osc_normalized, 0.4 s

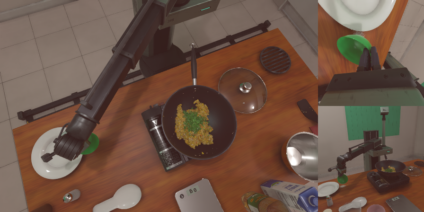R 529 -663 134, -36 -14 -92, -86 -32 39, 6. Camera 728 -420 840, -25 15 -96, 41 91 4

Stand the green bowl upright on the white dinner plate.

[-0.169, -0.398, -0.078, 0.078, -0.515, -0.608, 1.00]
